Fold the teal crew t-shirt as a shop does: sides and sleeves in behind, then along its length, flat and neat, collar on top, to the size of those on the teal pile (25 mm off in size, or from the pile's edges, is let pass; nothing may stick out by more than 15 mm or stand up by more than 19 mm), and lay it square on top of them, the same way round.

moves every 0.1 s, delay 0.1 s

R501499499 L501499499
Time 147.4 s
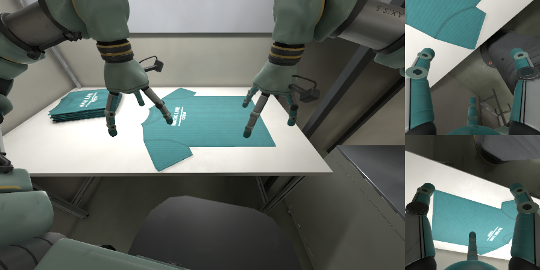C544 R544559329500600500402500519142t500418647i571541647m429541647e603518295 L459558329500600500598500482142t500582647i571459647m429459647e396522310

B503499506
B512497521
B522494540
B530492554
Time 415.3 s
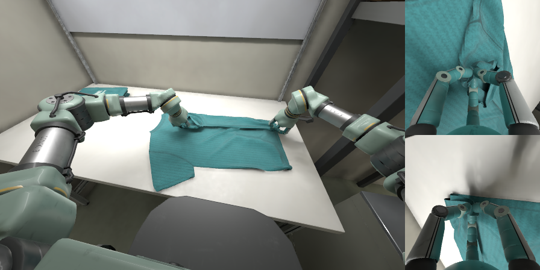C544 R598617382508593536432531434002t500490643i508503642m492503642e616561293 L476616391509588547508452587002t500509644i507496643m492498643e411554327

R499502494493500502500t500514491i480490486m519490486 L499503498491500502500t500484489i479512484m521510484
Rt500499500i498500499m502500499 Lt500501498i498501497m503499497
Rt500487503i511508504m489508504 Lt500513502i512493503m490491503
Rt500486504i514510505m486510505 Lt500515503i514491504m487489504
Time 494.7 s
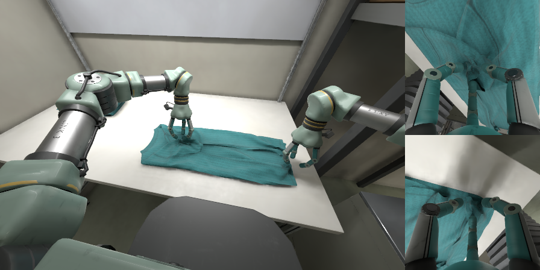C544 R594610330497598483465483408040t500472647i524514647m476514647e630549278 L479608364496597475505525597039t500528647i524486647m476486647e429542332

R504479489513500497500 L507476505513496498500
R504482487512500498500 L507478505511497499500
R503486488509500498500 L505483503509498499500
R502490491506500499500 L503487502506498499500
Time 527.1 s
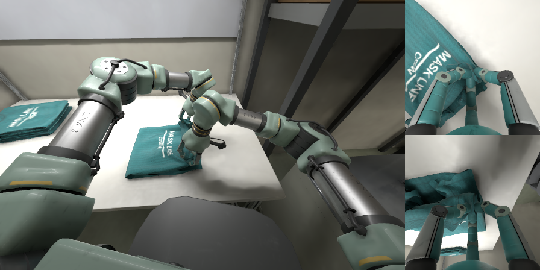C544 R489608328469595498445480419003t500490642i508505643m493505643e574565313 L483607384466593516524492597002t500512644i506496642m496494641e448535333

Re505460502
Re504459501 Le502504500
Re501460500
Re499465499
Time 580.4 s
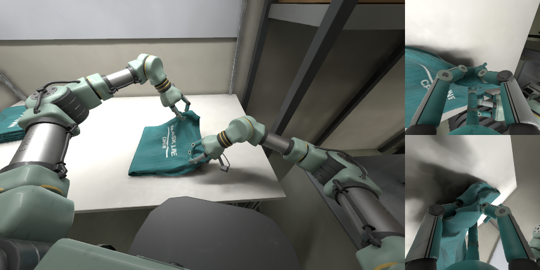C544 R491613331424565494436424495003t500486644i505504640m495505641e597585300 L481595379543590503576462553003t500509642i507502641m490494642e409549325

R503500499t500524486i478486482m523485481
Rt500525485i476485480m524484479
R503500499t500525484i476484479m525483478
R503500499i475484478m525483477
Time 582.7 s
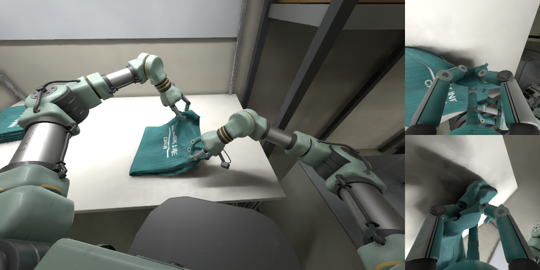C544 R491604330428569494431428495003t500486644i505505641m495505642e595576304 L481594380542591504576462553003t500509642i507502641m490494642e409548325

R493470496500499491500 L499495500501500499500
R492470496500500491500i475484477 L499494499
R492470496500500490500 L498492499501500499500
R491470496501500490500 L497490498
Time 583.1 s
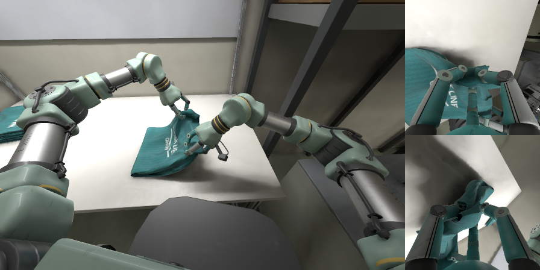C544 R488595329436576494424435495003t500486644i505505641m495505642e590565308 L480593380543590505576461552003t500509642i507502641m490494642e408548325

R491470496501500488500 L495487498501500499500
R489471496501500487500 L493482497
R489472497502500486500 L491477497501500499500
R489474497502500487500 L490473496500500498500
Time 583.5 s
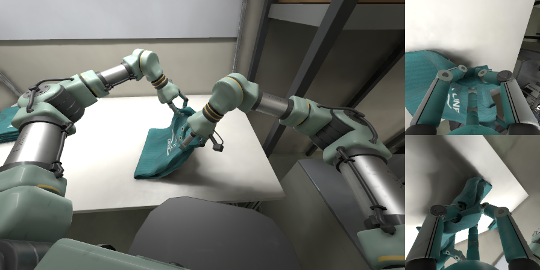C544 R485587329446584494416445495002t500486644i505504641m495505642e582550312 L478589380544590505575460552003t500509642i507502641m490494642e407546323

R490475497502500487500 L490472496
R490476496501500487500 L490471496
R489475497501500487500 L490471497501500499500
R489474496502500486500 L490471497
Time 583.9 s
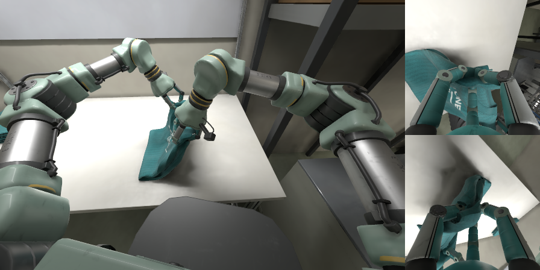C544 R482580328459591496409459494002t500486644i505504641m495505642e572537313 L475580379545589505575459552003t500509642i507502641m490494642e405542322

R489472496502500486500 L489472496500500498500
R488471496502500486500 L489471496500500498500
R489471496502500486500t500526483 L489472496500500498500
R489473496502500487500 L490473496
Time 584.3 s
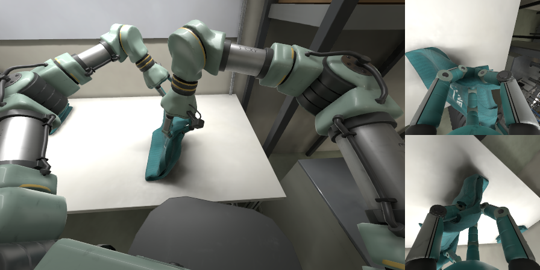C544 R478570327476597498403476493002t500486644i505504641m495505642e559523310 L471570378548588506573457552003t500509642i507502641m490494642e403538320

R490475496502500488500 L491475496500500499500
R492479496501500491500 L493478496500500499500
R494482497501500493500 L495482497
R496487497501500495500 L497487498
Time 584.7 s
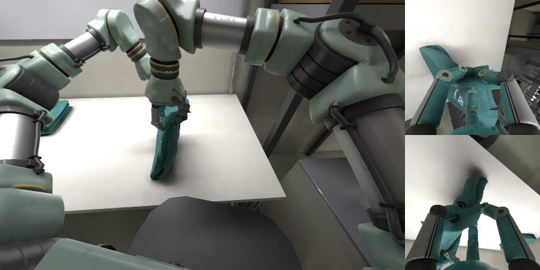C544 R475564327487599499401487492002t500486645i505504641m495505642e549514306 L468563378549587506573456552003t500509642i507502641m490494642e402534319

R498491498501500496500 L499491498
hold
hold
hold
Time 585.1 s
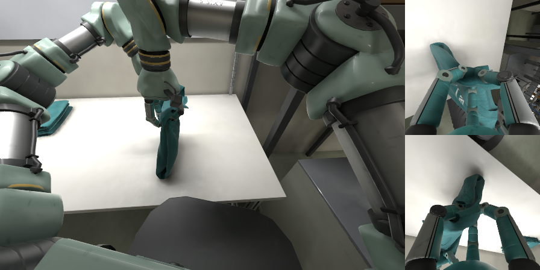C544 R475561327491600500401491492002t500486645i505504641m495505642e546511304 L467561378549587506573456552003t500509642i507502641m490494642e402533319

L501498498501500499500
hold
hold
hold
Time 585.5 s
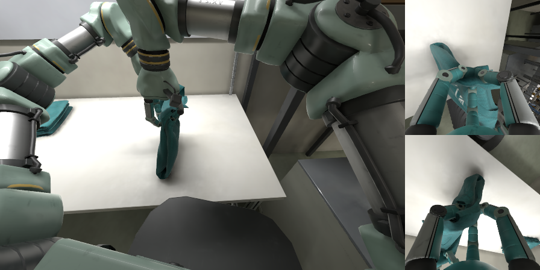C544 R474561327491600500401491492002t500486645i505504641m495505642e546511304 L467561377550587506572455552003t500509642i507502641m490494642e402534318

hold
L501498499
hold
R501496498 L501496499
R501490498e497494500 L501491498e503492502
R501482498e497485500 L501482498e504484502
R501473498e497477499 L501472498e504476502
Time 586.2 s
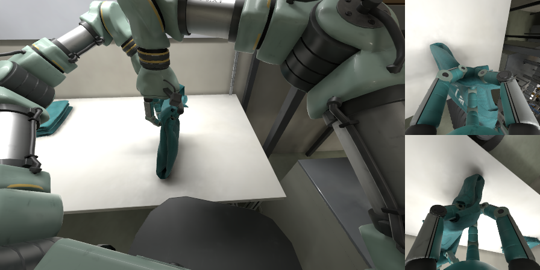C544 R475560326491600500401491492002t500486645i505504641m495505642e546511304 L467560377550587506572455552003t500509642i507502641m490494642e402533318

R501470498e497475499 L501469498e504474503
R501471498e497476500 L501471498e504475502
R501474499e497477501 L501474498e503476502
R501475499e497477501 L500474499e503476502
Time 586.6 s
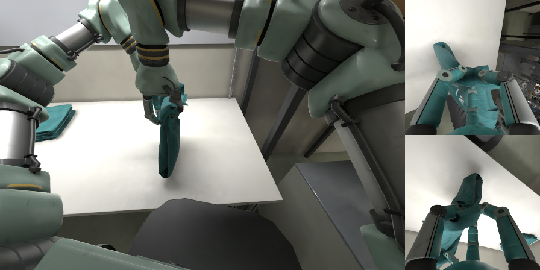C544 R474559326491600500401491492002t500486645i505504641m495505642e546510304 L467559377550587506572455552003t500509642i507502641m490494642e402532318

R501475499e498477501 L500474499e503476502
R501475498e498477501 L500474499e503476502
R501475498e498477501 L501475498e503476502
R501480498e499480503 L501480498e501479502
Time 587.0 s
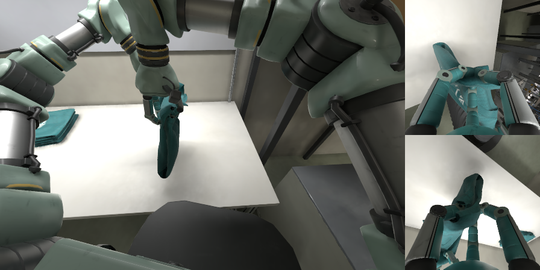C544 R474559326491600500401491492002t500486645i505504641m495505642e546510303 L467559378550587506572455552003t500509642i507502641m490494642e402532318

hold
L501495498
hold
hold
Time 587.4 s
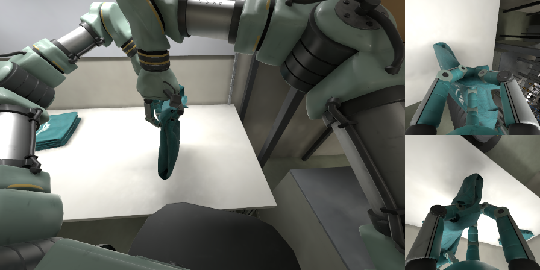C544 R474561327491600500401491492002t500486645i505504641m495505642e546511304 L467561378550587506572455552003t500509642i507502641m490494642e402533318

hold
hold
hold
hold
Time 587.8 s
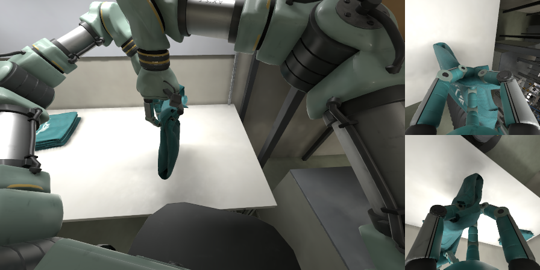C544 R474561326491600500401491492002t500486645i505504641m495505642e546511304 L467561377550587506572455552003t500509642i507502641m490494642e402533318

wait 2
B500502502
R501498498 B500508507
B499517513
L497499499500500500500 B499527520
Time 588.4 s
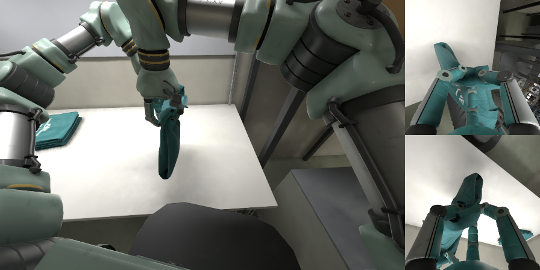C544 R474561327490600500401490492002t500486645i505504641m495505642e544511304 L467560377549587506573455552003t500509642i507502641m490494642e400533318

L495499499 B498536527
R495499499 B498543534
B497549539
B497554543
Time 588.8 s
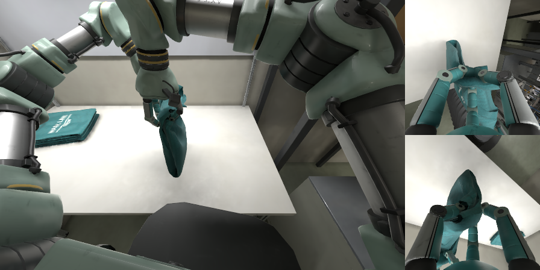C544 R474561326491600500401491492002t500486645i504504641m495505642e541511305 L467561377549587506573455552003t500509642i507502641m491494642e397533317

B496559545
B495561548
B495563549
Rm526484477 B495563549
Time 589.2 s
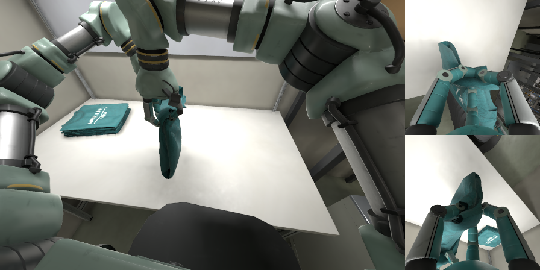C544 R474561326491600500401491492002t500486645i504504641m495504642e541511305 L467561377549587506573455552003t500509642i507502641m491494642e396533316

B496562548
B496559546
B496555543
B497549539
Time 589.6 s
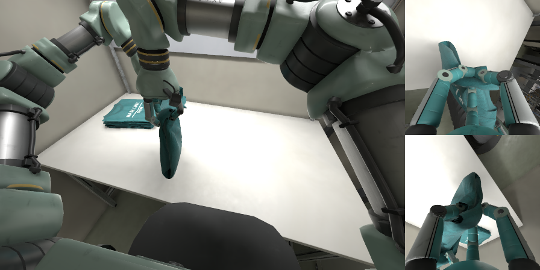C544 R475561326491600500401491492002t500486645i504504641m495504642e543511304 L467561377550587506572455552003t500509643i507503641m491493642e399533317

B498543534
B498535528
B498527521
B499518515
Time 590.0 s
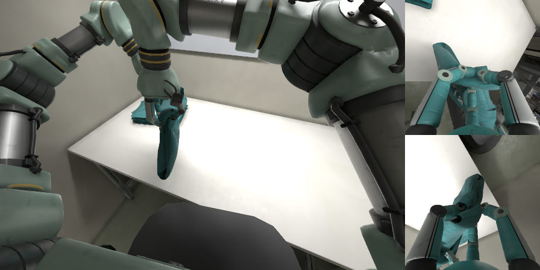C544 R475561326491600500401491492002t500486645i504504641m495504642e548511304 L468561377550587506572455552003t500509643i507503641m492493642e404533318

B500510507
hold
hold
hold
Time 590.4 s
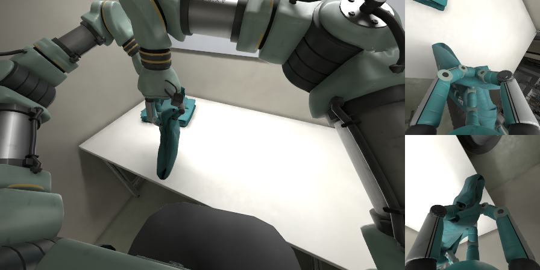C544 R475561327491600500401491492002t500486645i504504641m495504642e548511304 L468561377550587506573455552003t500509643i507503641m492493642e403533318

hold
hold
R499499498 L499499498
hold
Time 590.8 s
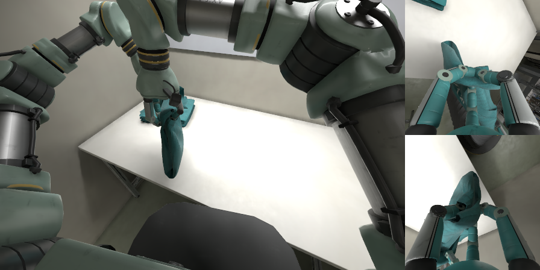C544 R474561326491600500401491492002t500486645i504504641m495504642e546511304 L467561378550587506572455552003t500509643i507503641m492493642e402533318

L503498498
hold
hold
hold
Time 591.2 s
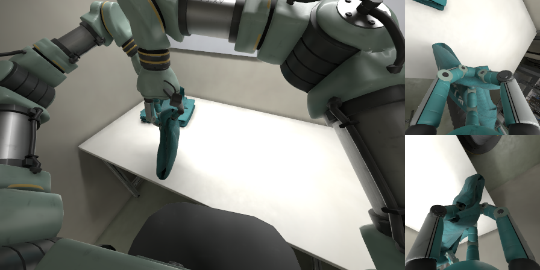C544 R475561327491600500401491492002t500486645i504504641m495504642e546511304 L467561377549587506573455552003t500509643i507503641m492493642e402533318

hold
hold
R502498499
R503498499500499499500 L502498498500499500500
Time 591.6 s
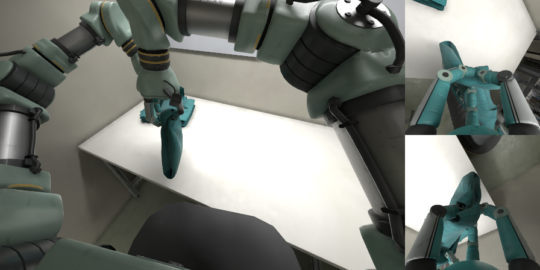C544 R475561326491600500401491492002t500486645i504504641m495504642e546511304 L467561377550587506573455552003t500509643i507503641m492493642e402533318

R505498500500498499500 L502498498500498500500
R507499500500496499500 L501498498500497500500
R509499501501495499500 L500498498500495500500
R511499501501494499500 L501498498500494500500
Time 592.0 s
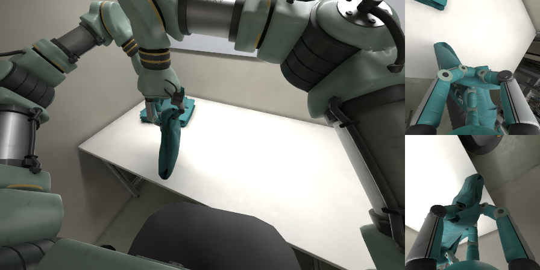C544 R476561327492600499401492489002t500486645i504504641m495504642e547511304 L467561377549587507571455554003t500509643i507503641m492493642e402533318

R514498502502493498500 L502498498500493500500
R516498503501491498500 L502499498500492500500
R519498505502490498500 L502499498500490500500
R521499506501488498500 L502498497500489500500
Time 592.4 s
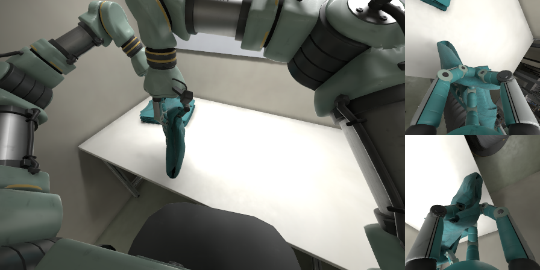C544 R480561328494600500402494481002t500486645i504504641m494504642e550510304 L468561377549587511567455560003t500509643i507503640m492493642e400534317

R523499507502487497500 L502498497500488500500
R526499508501486497500 L503498497500486500500
R529498509501484497500m526484476 L503499497500485500500
R531498510501483498500 L504498496500484500500
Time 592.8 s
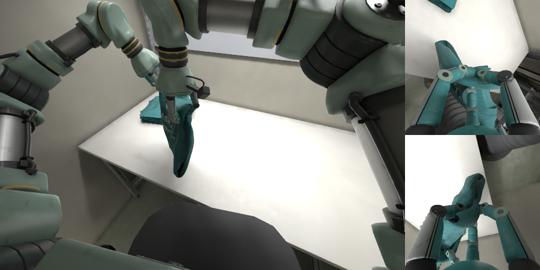C544 R488561331497600501406497466002t500486645i504504641m494504642e555509303 L468561377547587517557455569003t500509643i507503640m492493642e398534316

R532498511501482498500 L504498496500484500500
R533498512501482499500 L505498496500483500500
R533498512500482499500 L506498496501483500500
R534498513500483499500 L506498496500483500500
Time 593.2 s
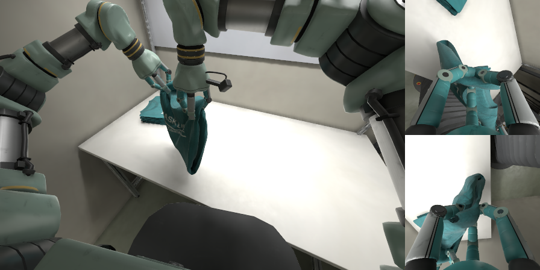C544 R499561336498600501416499446002t500486645i504504641m494504642e563508303 L469561377542587527541455580003t500509643i507503640m493493642e397535315

R534499513501482499500 L507498495500483500500
R534499514501482499500 L508498495500483500500
R535499515502482499500 L511499493501483500500
R535498515502482500500 L514498492501483501500m526519477
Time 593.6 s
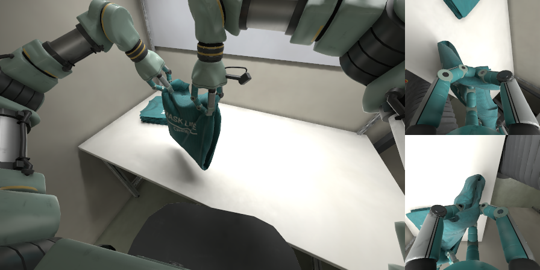C544 R509561341499600502427500431002t500486645i504504641m494504642e570508302 L471561376537587534527455585003t500509643i507503640m493492642e398534315

R536498515503483500500 L516498491501483501500
R536498515504483499500 L518498490501483501500
R536499516504483498500 L520498489501483501500
R535499516505483498500 L522498489501484501500
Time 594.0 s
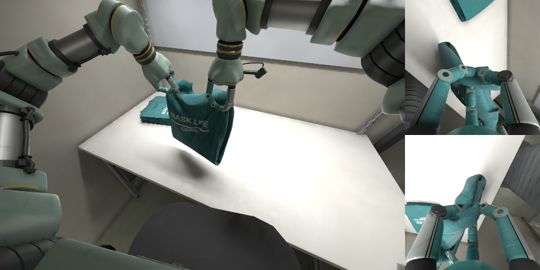C544 R522561347499600505444504417002t500486645i504504641m494504642e578508300 L476561373528586542508455589003t500509643i508503640m494492642e401531317

R534499517505483497500 L523498488500484500500
R534499517505483497500 L524499488500484500500
R533498518505483496500 L525499488499485498500
R532498518505483496500 L525498488499485497500
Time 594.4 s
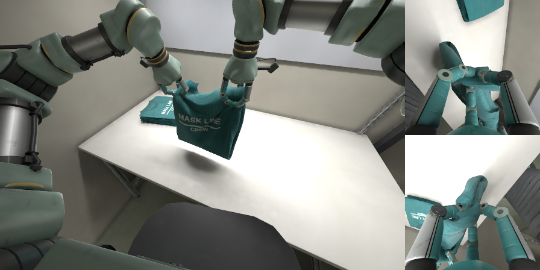C544 R531561353500600510460509409002t500486645i504504641m494504642e583508299 L483561371521586546493455589003t500509643i508504640m495492642e408528321

R531498518505483495500 L525498488498486496500
R530499518504483495500 L524498488498486495500
R529499519504483495500 L525498489498487494500
R528499520505484495500 L525499490498488493500
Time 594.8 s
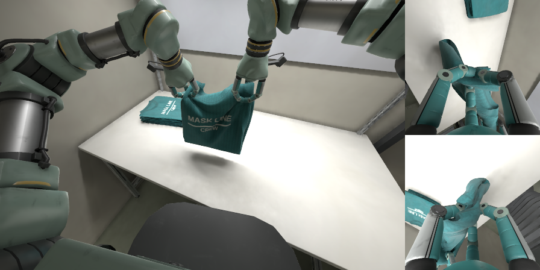C544 R541561360503599515479515403002t500486645i503504641m494504642e586509298 L490560367517587547476457587003t500509643i508504640m495491641e415527324

R527499521505484494500 L527499491498488492500
R527499521505484494500 L527499491498488492500
R526498521505484493500 L528498491498488491500
R526498520505484493500 L529498492499489491500
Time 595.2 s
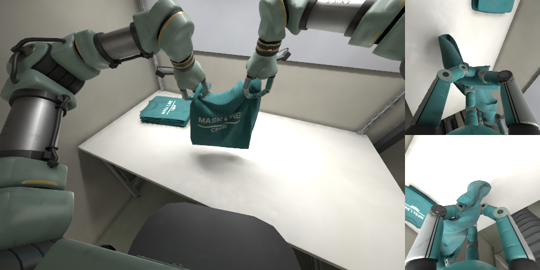C544 R550561368506598521499521402002t500486645i503504641m494504642e588510298 L499561365518586547460462584003t500509643i508504640m495491641e422527326

R525498520506484493500i477485478 L529499492499489491500
R525499520506484493500 L530499492499490492500
R524499520506484492500 L530498492498490491500
R523499520505485491500 L531498492498490491500
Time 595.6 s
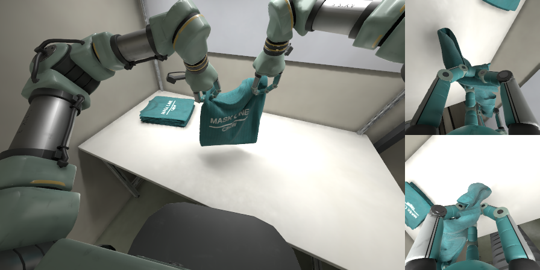C544 R560561376510595529521526406002t500486645i503504640m494504642e590511298 L510560362521585549445469578003t500509643i508504640m496491641e430528329

R522498519505485491500 L531499493498489490500
R520498518505485491500 L531499492498489490500
R519499518505485491500 L531499492498489490500
R519499517505485491500i477485479 L532499492498490490500
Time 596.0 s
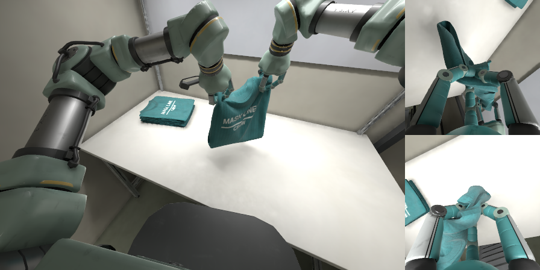C544 R566561382513593535537528412002t500486645i503504640m494504642e590512298 L519560361524583549434477572003t500509643i508504640m496491641e439530331

R519499517504485491500 L533499493497490490500
R518499516504485491500 L533499493497490489500
R517499516504485491500 L533498494496490488500t500478485
R516499515504485490500 L533499493496490488500
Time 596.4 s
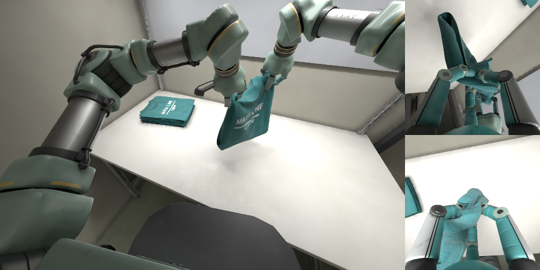C544 R572561389516590542555527421002t500486645i503504640m494504642e591514299 L530561359528582550424487564003t500509643i508504640m497491641e448532332

R516498515504485490500 L534498494495491487500
R515498514504486490500 L534498494495491487500i472508478
R514499513504486490500 L533498495495492487500
R513499512503487490500 L532499496495492488500e524510500
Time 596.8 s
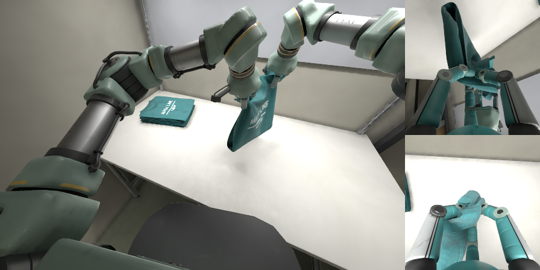C544 R578561394518586548570523433001t500486645i503503640m494503642e592516299 L542560357535580548417503555003t500509643i508504640m497490641e457536333

R511499511503488491500 L530499496495493489500e520506499
R509498509503490492500 L527499497494494489500e517506499
R507498507503491492500 L524498496495495490500
R506498506502492493500 L521498497495496491500
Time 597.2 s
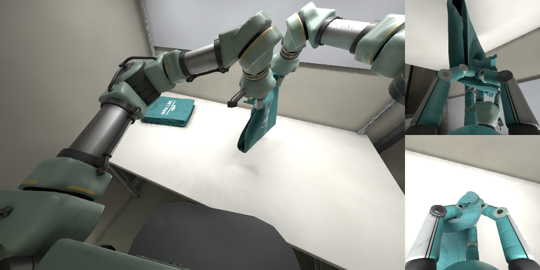C544 R582561399520582554581517444001t500486645i503503640m494503642e592518300 L553561356542578546414518547003t500509643i508504640m498490641e463538333

R504499505502493494500 L518498497496496493500
R504499505501495495500 L514498498496497494500
R503499503501496496500 L511499498497498495500
R502498502501497497500 L509498498497498496500
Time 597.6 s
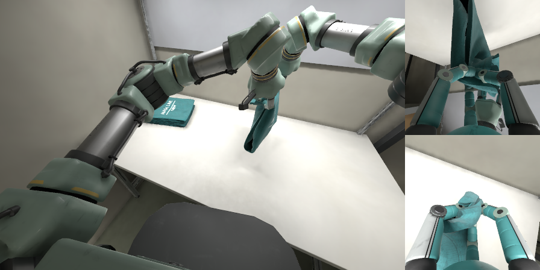C544 R584561401521580556586513450001t500486645i503503640m494503642e592519300 L559561356545577544413526543003t500509643i508504640m498490642e467540332

R500498501501497498500 L506498498498499497500
R500498500501498498500 L504498498499499498500
hold
hold
